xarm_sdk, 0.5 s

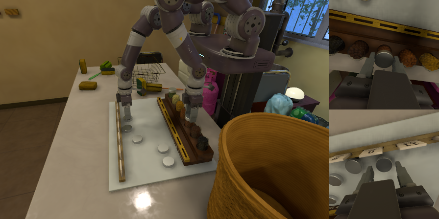R 492 -2 48, 0 0 -100, 0 -100 0, 59. L 215 176 113, 0 0 -100, 0 -100 0, 47. Base. Camera 512 809 582, -22 -81 -54, -97 24 3
right.set_servo_cartesian([491.8, -1.9, 47.7, -180.0, -0.1, 0.1])
right.set_gripper_position(535)
left.set_servo_cartesian([215.2, 176.3, 113.3, -180.0, -0.1, 0.0])
left.set_gripper_position(425)
base.move(0.0, 0.0, 0.0)

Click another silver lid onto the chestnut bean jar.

right.set_servo_cartesian([491.5, -2.0, 47.7, -180.0, -0.1, 0.1])
left.set_servo_cartesian([215.3, 175.8, 98.2, -180.0, -0.2, 0.0])
left.set_gripper_position(340)
base.move(-0.1, 0.0, 0.0)
